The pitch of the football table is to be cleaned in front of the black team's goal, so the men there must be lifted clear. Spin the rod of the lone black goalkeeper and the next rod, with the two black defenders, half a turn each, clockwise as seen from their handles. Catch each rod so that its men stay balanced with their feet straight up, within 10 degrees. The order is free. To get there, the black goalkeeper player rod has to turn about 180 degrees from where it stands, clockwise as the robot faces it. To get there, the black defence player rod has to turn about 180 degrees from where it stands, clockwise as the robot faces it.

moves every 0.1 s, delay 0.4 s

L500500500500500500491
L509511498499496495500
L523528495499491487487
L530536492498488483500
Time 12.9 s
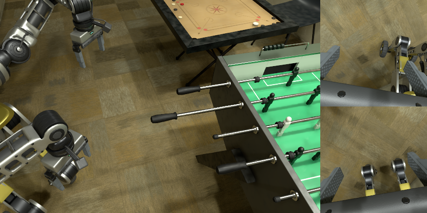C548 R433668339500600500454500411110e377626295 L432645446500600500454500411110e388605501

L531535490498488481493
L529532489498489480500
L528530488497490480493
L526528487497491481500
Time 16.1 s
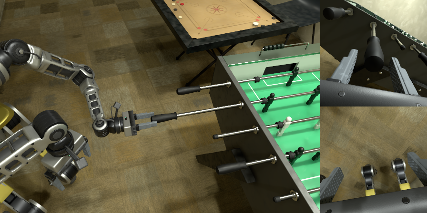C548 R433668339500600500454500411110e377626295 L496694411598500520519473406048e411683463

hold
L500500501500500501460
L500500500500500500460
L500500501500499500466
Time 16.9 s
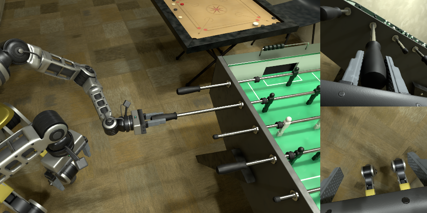C548 R433668339500600500454500411110e377626295 L502694412598500520519473406034e412682462

L500500501547500510500
L500500501552500511500
L500500502554500512500e511486503
L500500502554500512500
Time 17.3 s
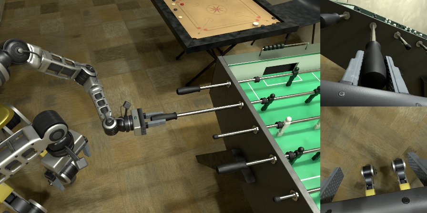C548 R433668339500600500454500411110e377626295 L501694411598500520520503402034e414680463

L500500502554500512500
L500500503554500511500
L500500503554500511500
L500499503554499511500e510486500
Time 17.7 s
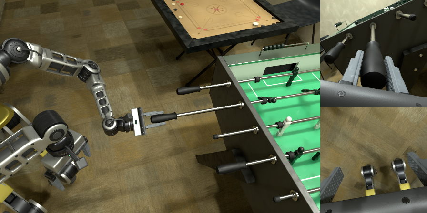C548 R433668339500600500454500411110e377626295 L501695411598500520513574434034e418675463

L500499503554499511500
L501499503554499511500
L501498503554500511500
L501498503553500510500
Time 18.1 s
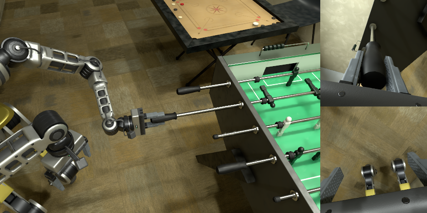C548 R433668339500600500454500411110e377626295 L501695411598501520498600508034e422670463

L500498503550500509500
L500498502543500508500e507488499
L500498502525501505500
hold
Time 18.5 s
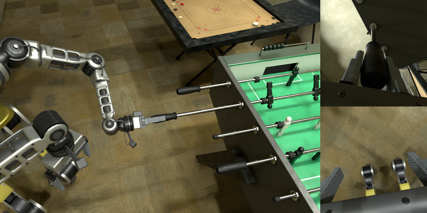C548 R433668339500600500454500411110e377626295 L501695411598501520484563576034e425666463

hold
L501497502501500499528
hold
hold
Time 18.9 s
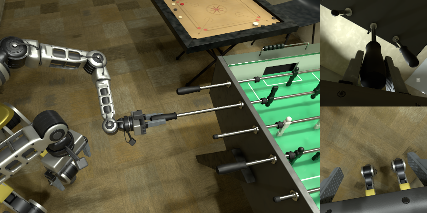C548 R433668339500600500454500411110e377626295 L501695411598501520480527594034e427663462

hold
L499501499
L486501496495501499500
L466501491488500497500
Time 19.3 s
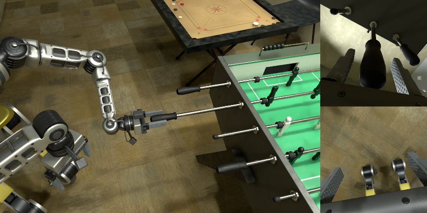C548 R433668339500600500454500411110e377626295 L502694412598500521480526594062e427662462

L454500493481500496500
L450500498475500495500
L460500514473500494500
L475500532473500493500
L494500544472499493500
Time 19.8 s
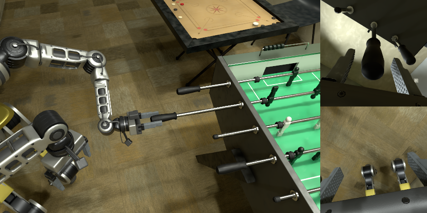C548 R433668339500600500454500411110e377626295 L492695410598500520481538591062e425665464

L512500546472500494500e488479532
L525500543473500494500
L532500540473500494500
L537500535473500494500
